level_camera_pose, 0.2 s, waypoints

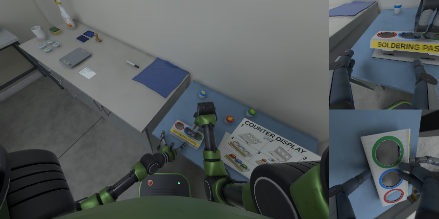R 182 794 313, -26 90 -34, -55 -43 -72, 56, tips 0 -36 136, 12 38 137, -12 37 138. L 54 798 266, 27 46 84, 90 18 -39, 126, tips 0 75 145, 12 -74 147, -12 -74 147. Base. Camera 830, 0 86 51, 100 0 0
R545699328474590466445457428056t500500500i500500500m500500500 L513699316527546584590518461126t500500500i500500500m500500500 B500500500

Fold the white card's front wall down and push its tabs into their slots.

R545701328485597481441475423057t500497501i500497500m500501500 L513700316527546584590518461125
